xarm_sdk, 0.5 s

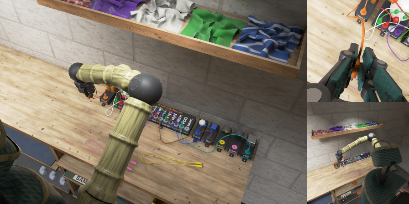R 769 125 1140, 33 9 -94, 11 -99 -5, 11. Camera -117 -545 2249, 63 22 -75, 33 -95 0
arm.set_servo_cartesian([769.5, 125.0, 1140.3, -176.8, -19.6, 5.2])
arm.set_gripper_position(86)

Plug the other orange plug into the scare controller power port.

arm.set_servo_cartesian([815.8, 32.6, 1168.6, -171.3, -42.9, -1.1])
arm.set_gripper_position(42)
